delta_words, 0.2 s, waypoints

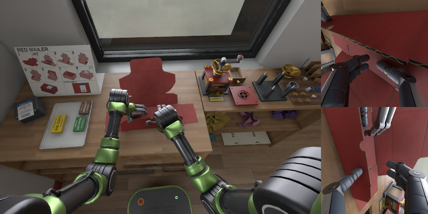R 5 729 422, -9 64 76, -7 -77 64, 55, tips 0 -37 145, 12 36 147, -12 36 147. L -109 798 472, 60 77 22, -77 63 -8, 15, tips 0 13 142, 12 -20 146, -12 -20 147. Base. Camera 819, 0 84 54, 100 0 0

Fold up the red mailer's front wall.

R right 17 down 3 near 37 tipaway 2 ccw 1 open 2t500499500i500501500m500501499 L right 2 down 19 near 6 tipnear 1 open 41t500541506i500499500m500500500 B500500500
